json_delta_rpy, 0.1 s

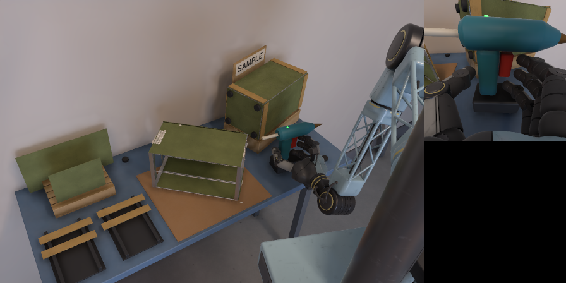R 689 -49 91, 98 17 -9, 17 -99 0, 75, tips 0 -51 176, 30 47 178, 0 47 179, -30 27 179. Base. Camera -243 426 986, 74 -16 -65, -19 -98 3

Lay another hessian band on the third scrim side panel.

{"arm": {"position": {"x": -1.8, "y": -0.9, "z": -0.4}, "grip": 0.50, "thumb": {"thumb_x": 0.0, "thumb_y": 1.4, "thumb_z": -0.2}, "index": {"index_x": 0.0, "index_y": -2.0, "index_z": 0.1}, "middle": {"middle_x": 0.0, "middle_y": -1.4, "middle_z": 0.0}, "ring": {"ring_x": 0.0, "ring_y": 3.3, "ring_z": 0.0}}}
